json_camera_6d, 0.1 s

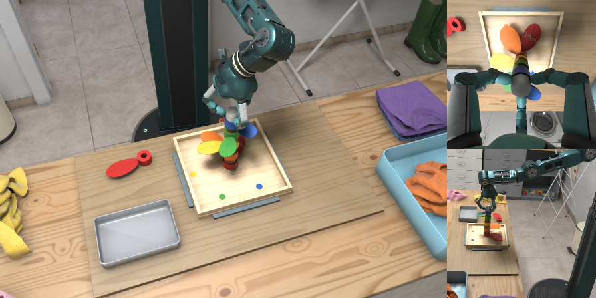R 24 -78 1001, -3 62 79, 98 17 -10, 35, tips 0 -26 136, 23 13 137, -22 13 136. Camera 966, 3 -62 -78
{"arm": {"position": [0.024, -0.078, 1.001], "rotation": [0.196, -0.767, 0.611, 0.980, 0.169, -0.102], "gripper": 0.035, "thumb": [0.000, -0.026, 0.136], "index": [0.023, 0.013, 0.137], "middle": [-0.022, 0.013, 0.136]}}

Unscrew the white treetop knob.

{"arm": {"position": [0.024, -0.078, 1.001], "rotation": [0.187, -0.768, 0.612, 0.982, 0.163, -0.096], "gripper": 0.026, "thumb": [0.000, -0.021, 0.136], "index": [0.018, 0.010, 0.137], "middle": [-0.018, 0.011, 0.136]}}
